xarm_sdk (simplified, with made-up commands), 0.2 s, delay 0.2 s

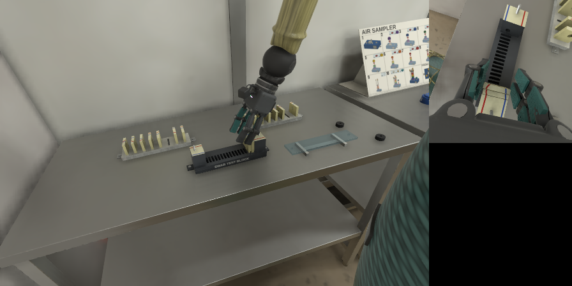R 562 -211 88, 27 40 -87, 82 -57 -1, 51. Base. Camera 232 259 457, 57 -59 -57, -76 -64 -10
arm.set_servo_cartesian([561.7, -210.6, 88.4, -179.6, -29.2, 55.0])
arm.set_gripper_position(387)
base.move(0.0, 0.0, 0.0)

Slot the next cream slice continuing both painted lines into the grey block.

arm.set_servo_cartesian([560.9, -209.9, 80.9, -179.9, -29.0, 55.1])
arm.set_gripper_position(311)
base.move(0.1, 0.0, 0.0)
